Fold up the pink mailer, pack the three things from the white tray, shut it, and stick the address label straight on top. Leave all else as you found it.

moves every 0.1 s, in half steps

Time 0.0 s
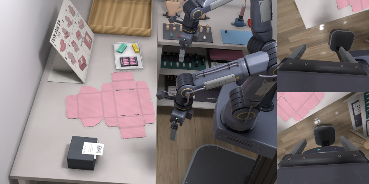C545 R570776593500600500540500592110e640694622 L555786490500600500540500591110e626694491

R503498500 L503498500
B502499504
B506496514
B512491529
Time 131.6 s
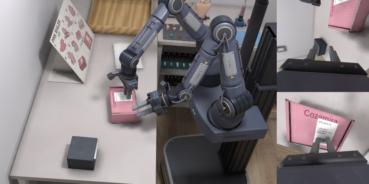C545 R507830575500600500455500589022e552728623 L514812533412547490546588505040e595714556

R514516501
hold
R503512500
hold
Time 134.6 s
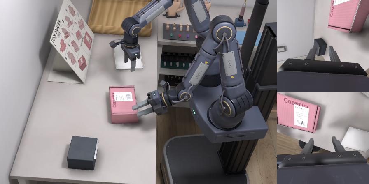C545 R507807603500600500455500590061e567718644 L514812533412547490546588505040e595714556

done
